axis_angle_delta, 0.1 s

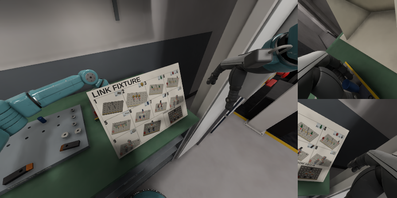R 405 -208 278, 0 0 -100, 100 0 0, 96, tips 15 -12 123, 21 106 124, 4 106 125. L 578 185 43, 1 -1 -100, -43 90 -1, 30, tips 15 -24 125, 21 -69 126, 4 -69 125. Base. Camera 162 2 476, 72 2 -69, 3 -100 0

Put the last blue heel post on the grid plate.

left position: 0.0 0.0 1.4; gripper: 3.0; thumb: 0.0 0.0 0.0; index: 0.0 0.1 0.0; middle: 0.0 0.0 0.0
base: 0.0 0.0 0.0
